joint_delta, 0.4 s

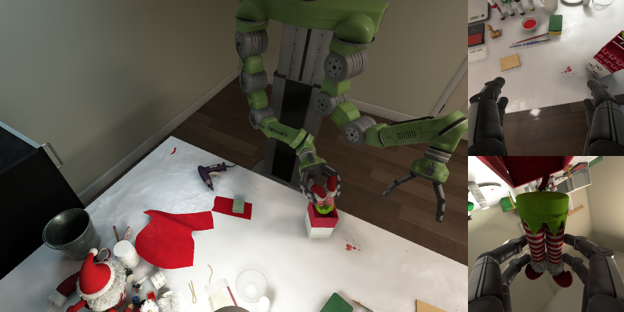R joints -56 13 10 90 130 34 136, 524 315 236, 80 60 1, -58 76 31, 50, tips 18 -33 146, 18 33 146, -18 34 146, -18 -34 147. L joints 63 -4 67 71 94 -149 94, 403 555 215, 56 0 -83, -19 -97 -12, 126, tips 18 74 147, 18 -74 147, -18 -74 147, -18 74 147. Torso joints 613. Camera 1087 332 899, -60 -37 -71, -52 85 0

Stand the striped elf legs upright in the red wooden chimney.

R490513441473372437675498t500501501i500498499m500497499r500503499
